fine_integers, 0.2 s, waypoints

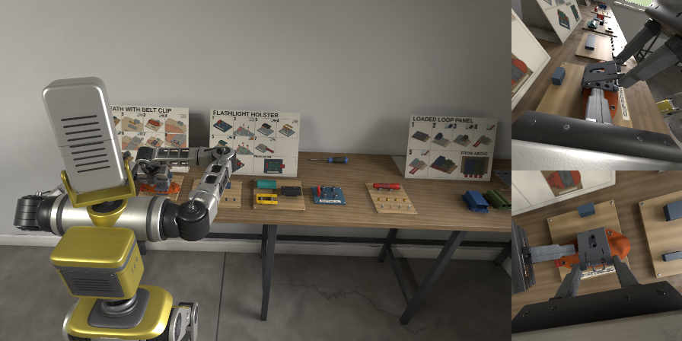R 440 6 64, 39 -1 -92, 0 -100 1, 57. L 482 59 33, -3 -91 -41, -100 3 -1, 0. Base. Camera -571 -392 916, 80 0 -60, 3 -100 4
43966,607,6436,30711,-22,6220,5666,48216,5894,3332,14826,-15399,9635,0,0,0,0

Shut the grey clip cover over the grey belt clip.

43494,692,4948,30715,-6,6451,5579,48218,5882,3146,14856,-15422,9598,0,1,-1,3
